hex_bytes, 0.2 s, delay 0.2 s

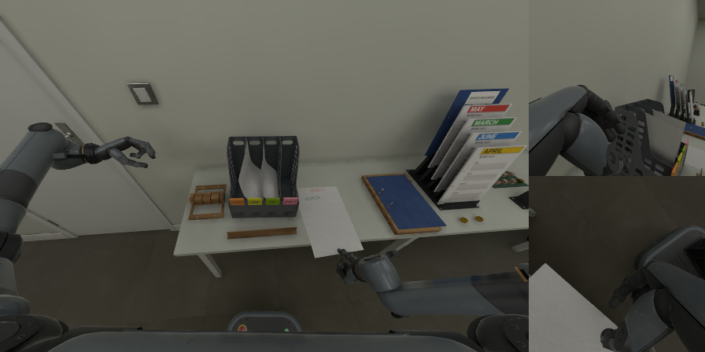R 294 711 223, -20 58 79, 15 81 -56, 15, tips 17 25 123, 25 68 125, 6 44 75, -13 40 66. L -401 408 445, 80 57 -16, -44 39 -81, 22, tips 16 -27 123, 25 -66 124, 6 -66 125, -13 -40 66. Base. Head 1 48. Camera 740, 0 74 67, 100 0 0

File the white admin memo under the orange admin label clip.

80E7E88C58DD7EC7FDD87800800800800800800800800800800800800800800800800800800C4C800800800800800800800800800800800800800800800800800
